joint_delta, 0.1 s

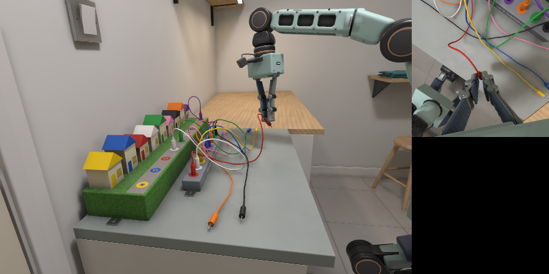R joints 8 29 -15 55 13 104 -69, 531 -115 119, -7 14 -99, 75 -64 -14, 11. Torso joints 43. Base. Camera 559 659 303, 21 -93 -31, -98 -21 -5

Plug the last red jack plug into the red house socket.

R507481494531606484615489 B500500500
